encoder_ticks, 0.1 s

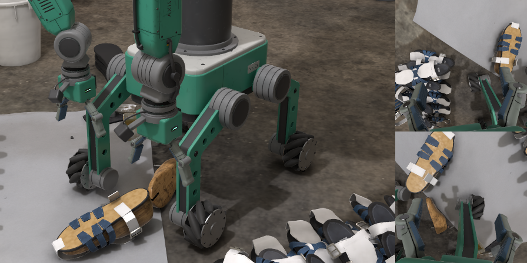R joints 75 -6 21 87 58 25 -55, 307 -112 246, 0 0 -100, 0 -100 0, 116. L joints 89 -9 -1 88 3 -1 6, 412 231 304, 0 0 -100, 0 -100 0, 116. Torso joints 43. Camera 1229 954 978, -70 -54 -47, -62 79 1
2896,1976,2283,3043,2711,2335,1419,116,3060,1943,2042,3054,2081,2041,2121,116,43

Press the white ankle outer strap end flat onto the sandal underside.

2905,1977,2287,3055,2709,2339,1422,116,3071,1942,2044,3066,2087,2042,2115,116,22
